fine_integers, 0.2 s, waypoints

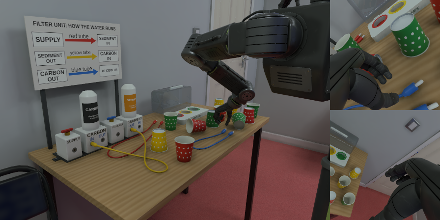R 381 -379 572, 0 0 -100, 100 0 0, 81, tips 13 -10 103, 18 89 104, 3 90 105, -11 90 102, -24 88 86. L 438 -59 61, 7 -9 -99, -93 -36 -3, 24, tips 13 -21 105, 20 -58 105, 6 -57 106, -8 -33 56, -18 -33 50. Base. Camera -306 743 418, 81 -52 -27, -54 -84 1
38057,-37884,57231,-22199,-22191,2,8060,1253,-1038,10328,1775,8900,10427,331,8963,10528,-1055,8991,10218,-2366,8785,8576,43818,-5860,6074,25541,-17558,1715,2362,1303,-2120,10497,1971,-5752,10544,564,-5732,10558,-812,-3339,5593,-1753,-3304,5039,0,0,0

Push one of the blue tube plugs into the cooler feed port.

38013,-37900,57246,-22203,-22199,-3,8060,1252,-1034,10329,1776,8898,10428,330,8961,10529,-1056,8989,10218,-2367,8784,8577,43760,-5865,5381,25476,-17568,1835,2406,1308,-2129,10498,2026,-5776,10584,565,-5728,10561,-815,-3334,5583,-1734,-3305,5054,-20,1,-1
